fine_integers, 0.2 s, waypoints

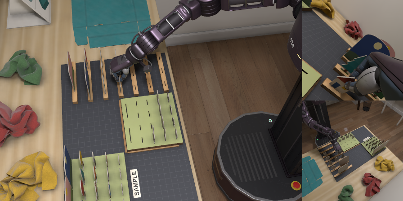R 708 -112 82, 7 0 -100, 100 -1 7, 0, tips 13 32 104, 14 44 106, 5 37 60, -8 33 53, -18 33 48. Base. Camera 727 744 1206, -9 -55 -83, -99 16 0
70755,-11221,8224,21878,21756,762,0,1275,3228,10411,1385,4380,10569,500,3653,5967,-799,3332,5334,-1766,3293,4782,0,0,0

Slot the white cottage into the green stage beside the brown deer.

70525,-10856,10642,21879,21754,768,74,1375,3728,10311,1472,3969,10384,500,3655,5754,-799,3432,5134,-1766,3393,4682,10,-10,1
